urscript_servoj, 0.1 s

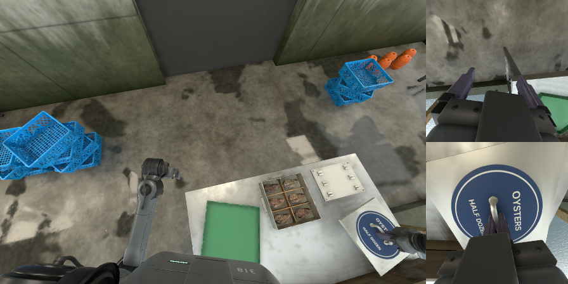R joints -4 85 -56 50 -34 29 37, 135 -809 83, 0 0 -100, 53 -85 0, 9. L joints -22 1 -1 123 3 -101 -2, 304 246 109, 0 0 -100, 0 -100 0, 94. Torso joints 612. Base. Camera 216 5 869, 37 4 -93, 10 -100 0
servoj([-0.0691, 1.4839, -0.9859, 0.8728, -0.5976, 0.5088, 0.6396]) # right
rq_move(230) # right
servoj([-0.3780, 0.0215, -0.0241, 2.1447, 0.0603, -1.7669, -0.0290]) # left
rq_move(0) # left
set_torso([0.612])
set_base([0.000, 0.000, 0.0000])

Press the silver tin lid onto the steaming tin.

servoj([-0.2015, 1.6725, -1.0085, 1.1782, -0.4046, 0.4656, 0.7929]) # right
rq_move(255) # right
servoj([-0.3781, 0.0224, -0.0222, 2.1455, 0.0601, -1.7674, -0.0300]) # left
set_base([0.000, 0.000, 0.0003])
